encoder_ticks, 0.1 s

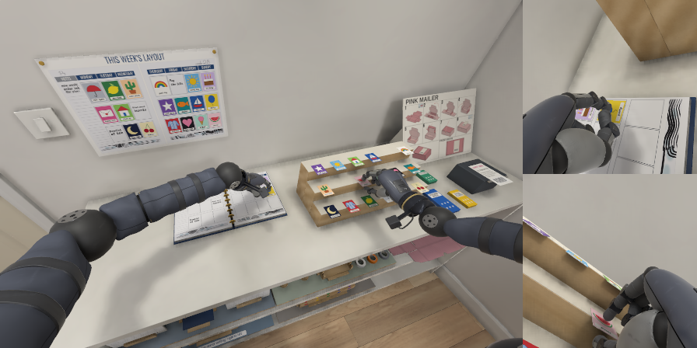R joints 39 85 -73 102 -75 -26 158, 562 -437 119, 69 10 -71, 71 10 70, 9, tips 15 30 124, 15 64 125, 6 44 74, -10 40 66, -21 39 59. L joints 70 11 -86 72 55 -48 26, 618 -73 43, 3 -2 -100, -75 67 -3, 0, tips 33 -78 95, 29 -110 121, 6 -41 64, -10 -37 59, -22 -38 54. Torso joints 666. Base. Head -9 42. Camera 134 -14 604, 73 -11 -67, -15 -99 0
2493,3019,1213,3212,1191,1748,3841,9,15,30,124,15,64,125,6,44,74,-10,40,66,-21,39,59,2842,2179,1070,2867,2672,1506,2346,0,33,-78,95,29,-110,121,6,-41,64,-10,-37,59,-22,-38,54,666,0,0,2048,1947,2527

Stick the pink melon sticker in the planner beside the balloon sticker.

2493,3010,1214,3203,1189,1746,3838,3,15,33,124,15,60,125,6,44,73,-10,40,66,-22,39,60,2843,2210,1073,2914,2666,1493,2359,0,32,-78,95,29,-110,121,6,-41,64,-10,-37,59,-22,-38,55,666,0,0,2048,1947,2527
